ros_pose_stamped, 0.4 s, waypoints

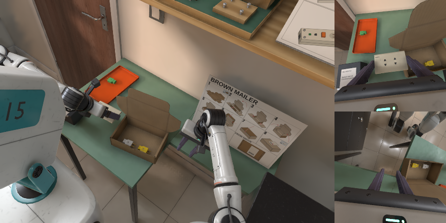R 513 -194 136, -5 20 -98, -22 95 21, 44. L 443 185 144, 53 9 -85, 15 -99 -1, 116. Base. Camera 68 -341 955, 53 31 -79, 60 -80 9
right_pose: {position: {x: 0.5125, y: -0.1938, z: 0.1359}, orientation: {x: 0.115, y: -0.988, z: -0.104, w: 0.012}}
right_gripper: {position: 0.0440}
left_pose: {position: {x: 0.4429, y: 0.1854, z: 0.1444}, orientation: {x: -0.958, y: -0.069, z: -0.277, w: 0.025}}
left_gripper: {position: 0.1155}
base: {forward: 0.0000, left: 0.0000, turn_left: 0.000}

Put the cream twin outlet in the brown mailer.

right_pose: {position: {x: 0.5125, y: -0.1937, z: 0.1359}, orientation: {x: 0.115, y: -0.988, z: -0.104, w: 0.011}}
left_pose: {position: {x: 0.4912, y: 0.0279, z: 0.1197}, orientation: {x: -0.955, y: -0.111, z: -0.273, w: 0.032}}
left_gripper: {position: 0.1056}
base: {forward: -0.0002, left: 0.0000, turn_left: 0.000}
